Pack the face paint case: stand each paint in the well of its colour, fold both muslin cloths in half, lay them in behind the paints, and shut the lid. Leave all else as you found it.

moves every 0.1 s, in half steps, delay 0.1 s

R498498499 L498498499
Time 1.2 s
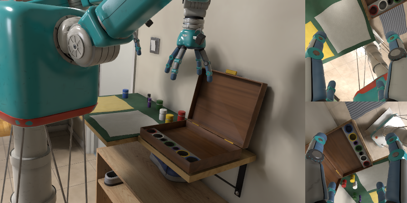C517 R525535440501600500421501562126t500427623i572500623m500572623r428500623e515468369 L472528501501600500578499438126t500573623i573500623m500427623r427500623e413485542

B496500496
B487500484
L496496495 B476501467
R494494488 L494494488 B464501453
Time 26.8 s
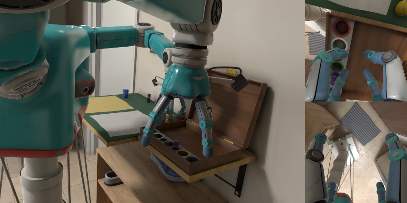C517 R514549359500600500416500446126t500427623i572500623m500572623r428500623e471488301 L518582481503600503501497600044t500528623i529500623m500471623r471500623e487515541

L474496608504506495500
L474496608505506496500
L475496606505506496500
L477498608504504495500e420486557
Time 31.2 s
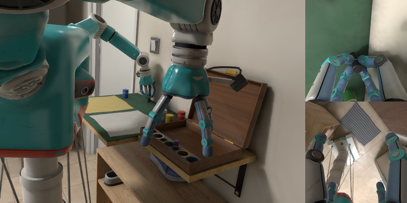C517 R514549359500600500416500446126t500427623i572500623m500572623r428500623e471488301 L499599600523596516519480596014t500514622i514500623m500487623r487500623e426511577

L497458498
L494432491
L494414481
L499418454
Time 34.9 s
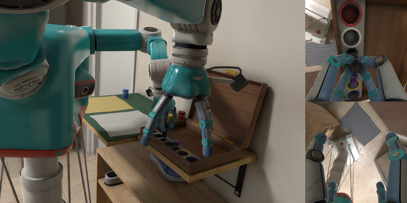C517 R514549359500600500416500446126t500427623i572500623m500572623r428500623e471488301 L515589464516598514520483596014t500514622i514500623m500487623r487500623e494519525

L497508500i486501492m502513493r512501494
L497508500i486501492m502513493r512501494
L497508500i486501492m502513493r512501494
L498508499i487501493m502513493r512501494
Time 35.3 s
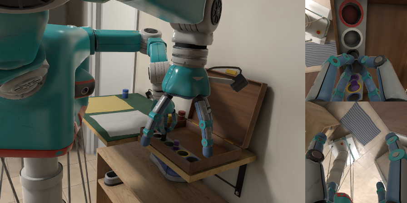C517 R514549359500600500416500446126t500427623i572500623m500572623r428500623e471488301 L515591464516598514520483596014t500514622i513500623m500487623r487500623e495520525

L498508499i486501493m502513493r512501494
L498508499i486501492m502513493r512501493
L497506500i486501492m502514493r513501493
L497506500t500491496i485501492m502514493r513501493
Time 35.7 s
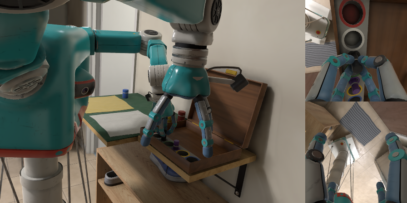C517 R514549359500600500416500446126t500427623i572500623m500572623r428500623e471488301 L515594464516598514520483596014t500514622i514500623m500487623r487500623e495522525

L497508500i485501492m502514493r513501494
L500508500i485501492m502514493r513501494
L500508500i485501492m502514493r513501494
L498508499i485501492m502514493r513501493
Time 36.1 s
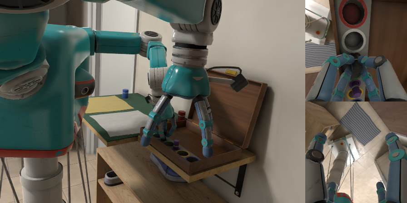C517 R514549359500600500416500446126t500427623i572500623m500572623r428500623e471488301 L515596464516598514520483597013t500514623i514500623m500487623r487500623e495523525

L498506499i485501492m502514493r513501493
L497502500i485501492m502514493r513501493
L498498499t500491495i485501491m502514492r513501492
L500498500i485501491m502514492r513501492
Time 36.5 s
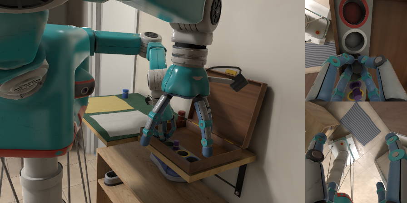C517 R513549359500600500416500446126t500427623i572500623m500572623r428500623e471488301 L514597464517598514520483597013t500514623i514500623m500487623r487500623e495524525

Li485501492m502514492r513501493
Li485501492m502514492r513501493
Li485501492m502514493r513501494
Li485501492m502514493r513501494
Lt500493497i488501494m502512495r511501495
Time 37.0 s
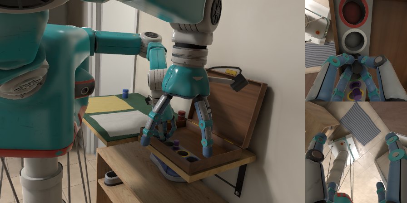C517 R514549359500600500416500446126t500427623i572500623m500572623r428500623e471488301 L515597464516598514520483597013t500514622i513500623m500487623r487500623e495524525

L497496500t500497499i495500498m501505498r504500498
Lt500501500i501500500m500499500r499500500
Lt500502500i502500500m500498500r498500500
Lt500503499i503500499m500497499r497500499
Lt500504499i504500499m500496499r496500499
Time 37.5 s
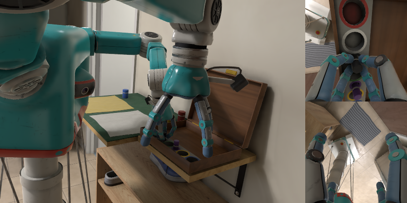C517 R514549359500600500416500446126t500427623i572500623m500572623r428500623e471488301 L514597464516598514520483597017t500516623i516500623m500485623r485500623e495524525

Lt500511500i511500500m500488500r488500500
Lt500519501i519500501m500480501r480500501
Li518500501m500481501r482500501
Lm500487500
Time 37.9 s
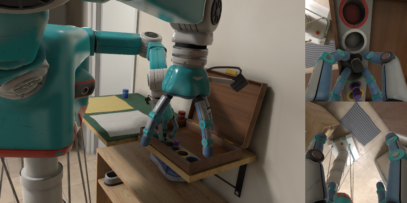C517 R514549359500600500416500446126t500427623i572500623m500572623r428500623e471488301 L515597464516598514520483596043t500529623i528500623m500474623r472500623e495524525

Lt500504500m500489500r494500500
Li506500500m500490500
Lt500501500i507500500m500490501
Li507500500m500489501
Li507500501m500489501
Li507500501m500488501
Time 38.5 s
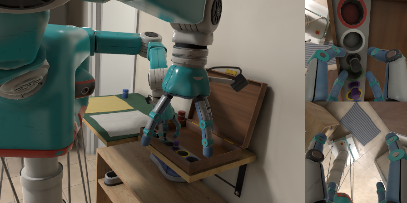C517 R514549359500600500416500446126t500427623i572500623m500572623r428500623e471488301 L515596464517598514519483597056t500537623i535500622m500467622r464500623e495524525

L494498498i507500501m500488501
L492484497i507500501m500488501
L492466497m500488502
L490442510499500502500i503500500
L486426535i497500500m500501500
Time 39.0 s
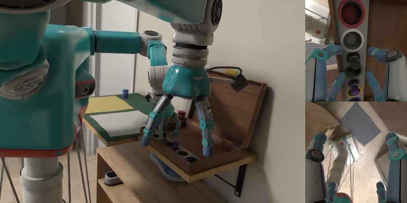C517 R514549359500600500416500446126t500427623i572500623m500572623r428500623e471488301 L514593464516598514520483597066t500537623i540500623m500458623r464500623e495522525

L478444566498500503500m500507500
L469474592i496500500m500508499
L463492602498500503500
L462496604496500505500
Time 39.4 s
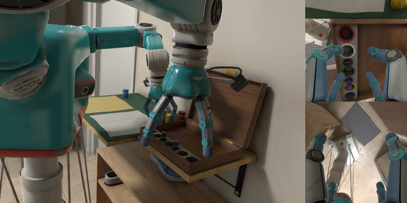C517 R514549359500600500416500446126t500427623i572500623m500572623r428500623e471488301 L510582477515598513520484597064t500537623i538500623m500460624r464500623e487515540

L464496605m500502500e420486587
L462498604499500504500e412482581
L463498602498500506500e405484574
L463496602496500505500
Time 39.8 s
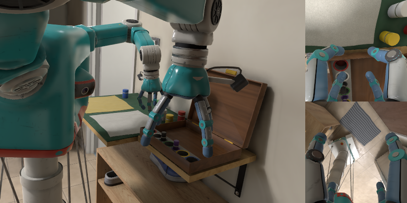C517 R514549359500600500416500446126t500427623i572500623m500572623r428500623e471488301 L502582500513599511520487597061t500537623i537500623m500463623r464500623e470512560

L462496604498500503500
L464498605498500503500
L465496604498500503500
L464496605498500503500
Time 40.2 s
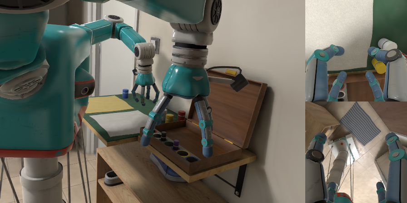C517 R513549359500600500416500446126t500427623i572500623m500572623r428500623e471488301 L495582523510599508521490597060t500537623i537500623m500463623r464500623e446509573

L462496604498500503500
L462496604498500503500
L464496605498500503500
L465498604498500503500
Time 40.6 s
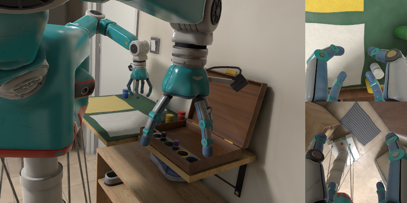C517 R513549359500600500416500446126t500427623i572500623m500572623r428500623e471488301 L487582546508600506521492597060t500537623i537500623m500463623r464500623e423505576

L463498602499500504500
L462496604499500504500
L463496602498500503500
L465496604498500503500
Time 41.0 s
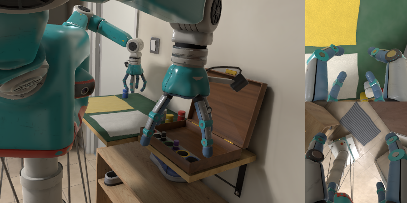C517 R513549359500600500416500446126t500427623i572500623m500572623r428500623e471488301 L479582569505600504521495598060t500537623i537500623m500463623r464500623e410502575

L464498605498500503500
L463498602498500503500
L462496604498500503500
L463498602498500503500
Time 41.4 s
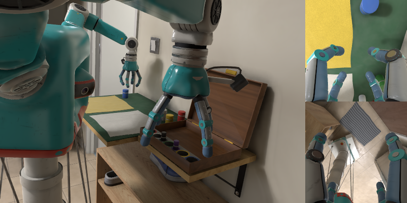C517 R513549359500600500416500446126t500427623i572500623m500572623r428500623e471488301 L472581591503600502521498598060t500537623i537500623m500463623r464500623e405501573

L468508596498500503500
L472518584499500504500
L479528554
L490534523
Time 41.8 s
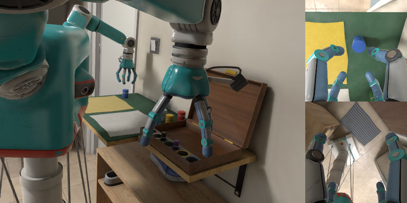C517 R513549359500600500416500446126t500427623i572500623m500572623r428500623e471488301 L465584612500600500521500598060t500537623i537500623m500463623r464500623e409503575

L496522505
L497506500
hold
hold
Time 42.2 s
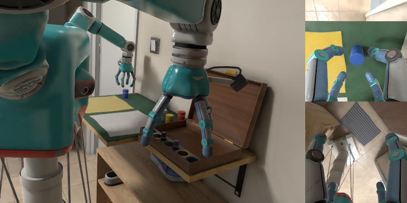C517 R513549359500600500416500446126t500427623i572500623m500572623r428500623e471488301 L464589615499600500521500598060t500537623i537500623m500463623r464500623e411505576

L504506498t500497500i496500500m500503500r504500500
L506516495t500488500i488500500m500512500r512500500
L508528493t500488500i488500500m500512500r513500500
L506534495t500488500i487500500m500512500r513500500
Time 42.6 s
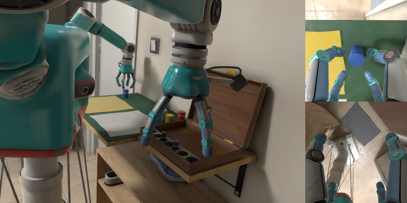C517 R513549359500600500416500446126t500427623i572500623m500572623r428500623e471488301 L465591615499600500521500598049t500531623i531500624m500469623r469500624e412505576

L502532497t500489500i488500500m500512500r512500500
L498522499t500496499i494500498m500506498r506500498
L498510499t500492497i489500495m500511496r511500495
Lt500490494i484500492m500515492r515500492
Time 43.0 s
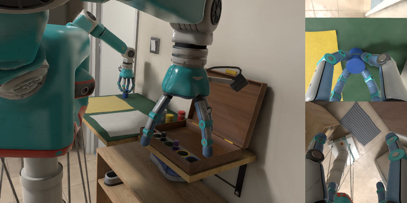C517 R513549359500600500416500446126t500427623i572500623m500572623r428500623e471488301 L465597614499600500521500598031t500522624i522500624m500478623r479500624e415508577

Li485500493
Lt500490496m500514494r514500494
Li486500494
hold
L498498499
L498482499
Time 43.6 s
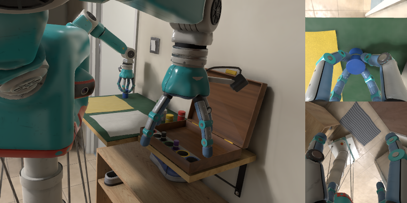C517 R513549359500600500416500446126t500427623i572500623m500572623r428500623e471488301 L465597614500600500521500598029t500521623i521500622m500479622r480500622e415508577

L500462500
L502432497
L505412486
L516416459
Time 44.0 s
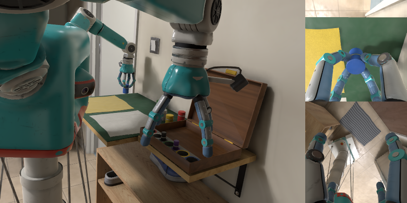C517 R513549359500600500416500446126t500427623i572500623m500572623r428500623e471488301 L466587614499600500521500598029t500521623i521500623m500479622r480500623e412505576

L527436430
L535464409
L539486402
L541494398
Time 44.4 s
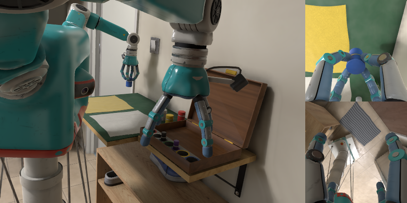C517 R513549359500600500416500446126t500427623i572500623m500572623r428500623e471488302 L472576598499600501521499598029t500521623i521500623m500479622r480500623e407501574

L542494397
L539496397
L539496397
L539496397
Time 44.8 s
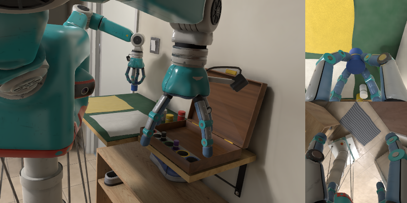C517 R513549359500600500416500446126t500427623i572500623m500572623r428500623e471488302 L480576575499600501521499598029t500521623i521500623m500479622r480500623e410502574

L541496398
L541494398500500500500
L539494397e570516503
L539496397e580512497
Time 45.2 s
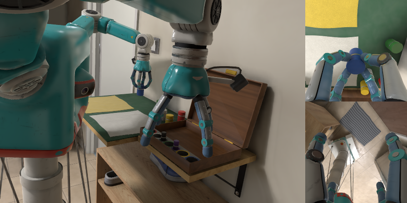C517 R513549359500600500416500446126t500427623i572500623m500572623r428500623e471488301 L489575553499600501521499598029t500521623i521500622m500479622r480500623e421506576

L539494397
L539496397
L538496399
L539494397
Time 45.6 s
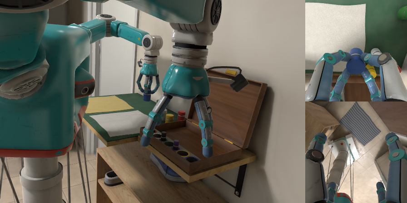C517 R514549359500600500416500446126t500427623i572500623m500572623r428500623e471488301 L498575530499600501521499598029t500521623i521500622m500479622r480500623e440509575

L541494396500500500500
L539496397e598508449
L539496397
L539494397
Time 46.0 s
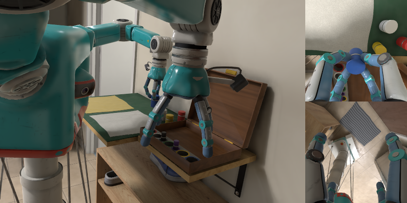C517 R514549359500600500416500446126t500427623i572500623m500572623r428500623e471488301 L507574508499600501521499598029t500521623i521500622m500479622r480500623e461512566

L539494397
L538494399
L538494396501500498500
L537496398
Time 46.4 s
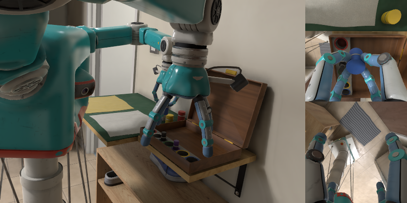C517 R514549359500600500416500446126t500427623i572500623m500572623r428500623e471489301 L515573485498600501521499598029t500521623i521500622m500479622r480500623e480514550

L539496397
L539494397
L539494397
L538494399
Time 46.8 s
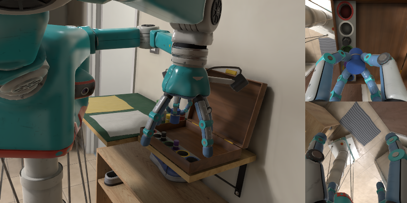C517 R514549359500600500416500446126t500427623i572500623m500572623r428500623e471489301 L524573463498600501521499598029t500521623i521500622m500479622r480500623e493516530

L537496398
L537500398
L536510405
L528538426
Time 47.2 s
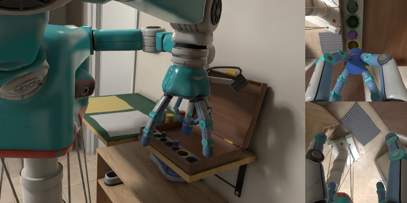C517 R514549359500600500416500446126t500427623i572500623m500572623r428500623e471489301 L533573440498600501521499598029t500521623i521500622m500479622r480500623e498517506

L517562450
L507562478
L502546494501500498500t500490495i487501495r513501495
L500522500
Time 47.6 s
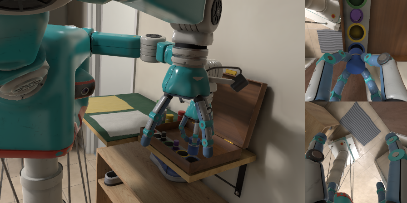C517 R514549359500600500416500446126t500427623i572500623m500572623r428500623e471489301 L536585431498600502521499598029t500521623i521500623m500479622r480500623e498524491

L497506500i487501495r513501494
hold
hold
Li486501494r513501494
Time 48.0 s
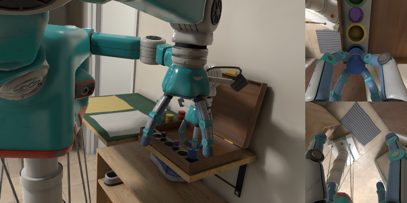C517 R514549359500600500416500446126t500427623i572500623m500572623r428500623e471489301 L536587431498600502521498598029t500520622i522500623m500479622r480500623e498525491

L498502499
L498506499
L498508499
L500508500
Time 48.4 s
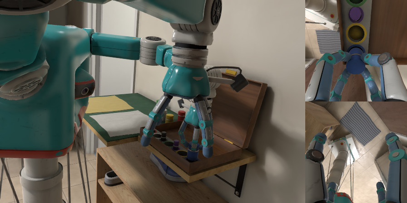C517 R514549359500600500416500446126t500427623i572500623m500572623r428500623e471489301 L536589431498600502521498598029t500520622i522500623m500479622r480500623e498526491

L500508500
L498508499
L498508499
L498508499
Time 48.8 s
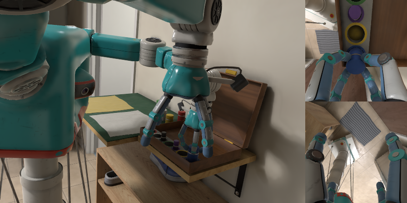C517 R514549359500600500416500446126t500427623i572500623m500572623r428500623e471489301 L536591431499600502521498598029t500520622i522500623m500479622r480500623e498527490

L497508500i486501494r513501494
L497508500i486501494r513501494
L499508502i486501494r513501494
L500508500i486501494r513501494
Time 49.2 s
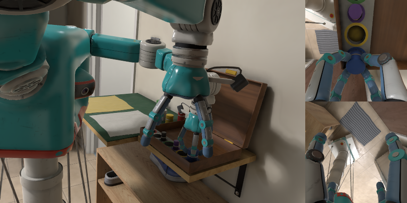C517 R514549359500600500416500446126t500427623i572500623m500572623r428500623e471489301 L536594431498600502521498598029t500520622i522500623m500479622r480500623e498529490

L498508499i486501494r513501494
L498506499i486501494r513501494
L497504500i486501494r513501494
L497496500i486501494r513501494
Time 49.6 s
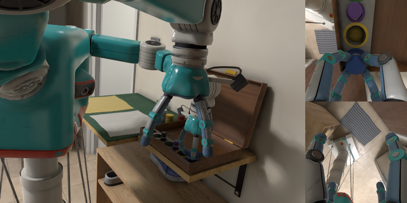C517 R513549359500600500416500446126t500427623i572500623m500572623r428500623e471489301 L536595431499600502521498598029t500521622i522500623m500479622r480500622e498530490

Li486501495r513501495
Li486501495r513501495
Li486501494m501514494r513501494
Li486501494m501514494r513501494
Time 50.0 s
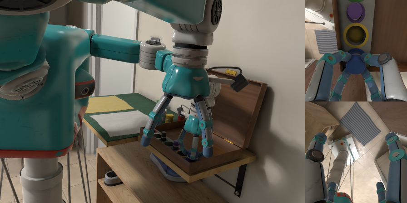C517 R514549359500600500416500446126t500427623i572500623m500572623r428500623e471489301 L536595431498600502521498598029t500521622i521500623m500479622r480500623e498530490

Li486501494m501514494r513501494
Lt500495498i493501498m500507498r507501498
Lt500499500i500500501m500501500r500500501
Lt500502500i501500500m500499500r498500500
